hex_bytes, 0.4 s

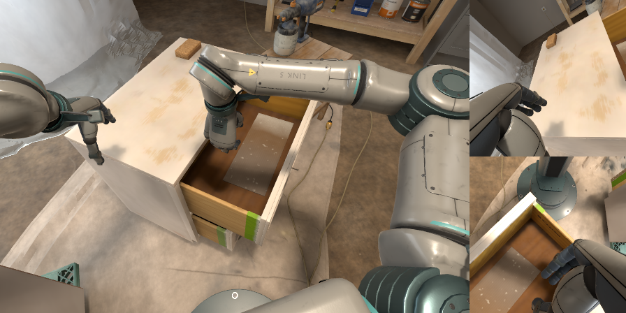R 7 458 408, 27 71 65, -26 70 -66, 30, tips 15 25 122, 21 70 123, 4 70 123, -12 70 120, -28 72 108. L -284 396 340, 0 100 0, 12 0 -99, 93, tips 15 10 122, 21 -103 119, 4 -105 123, -13 -106 119, -28 -102 98. Camera 1244, 0 81 59, 100 0 0

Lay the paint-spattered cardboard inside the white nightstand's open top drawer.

done
